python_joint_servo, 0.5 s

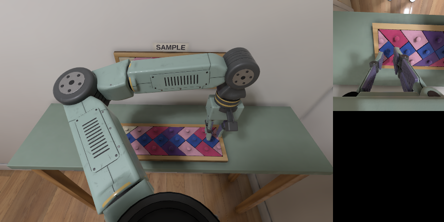R joints -41 98 74 129 74 98 87, 548 -148 68, 0 0 -100, -4 100 0, 25. Torso joints 582. Base. Camera 235 2 510, 67 2 -74, 3 -100 0
arm.servo_j([-0.716, 1.703, 1.288, 2.258, 1.289, 1.703, 1.525])
arm.gripper.move(0.025)
torso.move(0.582)
base.move(0.000, 0.000, 0.000)

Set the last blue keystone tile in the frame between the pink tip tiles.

arm.servo_j([-0.794, 1.859, 1.094, 2.141, 1.062, 1.792, 1.631])
